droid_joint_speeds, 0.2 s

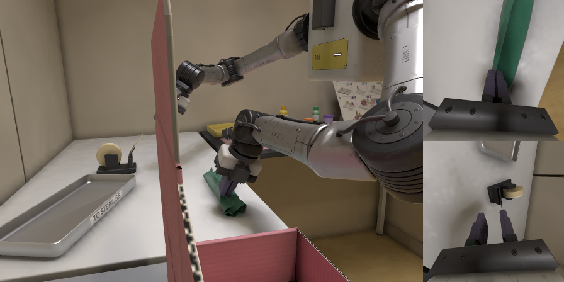R joints 63 47 -77 114 39 -71 -30, 560 -188 175, 59 10 -80, 79 13 60, 26. L joints 35 47 -73 125 30 -67 -10, 389 132 45, 36 -30 -88, -93 -12 -34, 2. Torso joints 383. Base. Camera 464 819 313, -7 -97 -21, -100 7 -3

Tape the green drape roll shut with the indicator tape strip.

[-0.01, 0.01, 0.03, -0.43, 0.10, 0.36, -0.31, 0.72, 0.00, 0.00, 0.00, 0.00, 0.00, 0.00, 0.00, 1.00, 0.000, 0.000, 0.000, 0.00]
